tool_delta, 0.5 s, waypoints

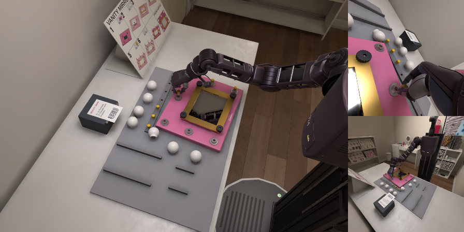R 54 872 734, -2 99 10, -99 0 -11, 2, tips 15 29 105, 14 49 105, 5 38 53, -8 36 47, -18 35 43. Base. Camera 943, 3 82 57, 100 -4 0

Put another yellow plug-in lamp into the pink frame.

R503495503484505502498t501509497i500494498m500500500r500500500l500500500 B500500500
